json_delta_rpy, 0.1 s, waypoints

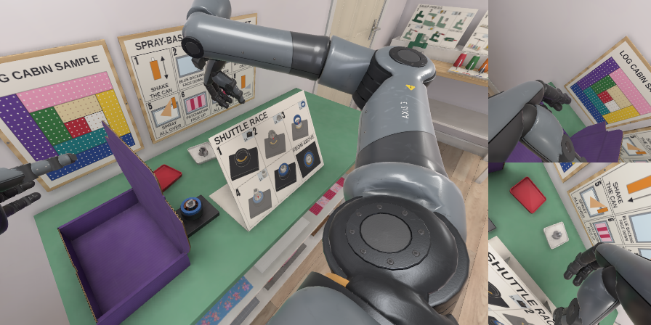R 556 -440 316, -38 -43 -82, 90 3 -43, 45, tips 17 16 123, 26 77 125, 6 77 124, -15 78 121. L 531 -6 349, 54 -78 -32, -65 -63 43, 96, tips 17 13 122, 29 -106 123, 6 -107 125, -18 -107 121. Base. Camera 111 -58 604, 54 -52 -66, -69 -72 0

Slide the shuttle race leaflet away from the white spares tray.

{"right": {"position": {"x": -2.7, "y": -3.5, "z": -7.8}, "rotation": {"roll": -0.1, "pitch": 3.5, "yaw": -1.5}, "thumb": {"thumb_x": -0.3, "thumb_y": -1.0, "thumb_z": 0.3}, "index": {"index_x": 0.2, "index_y": 0.2, "index_z": 0.0}, "middle": {"middle_x": 0.0, "middle_y": -0.5, "middle_z": 0.2}, "ring": {"ring_x": -0.2, "ring_y": -0.2, "ring_z": 0.0}}, "left": {"position": {"x": -0.5, "y": -0.9, "z": 0.5}}, "base": {"forward": 0.4, "left": 0.0, "turn_left": 0.0}}
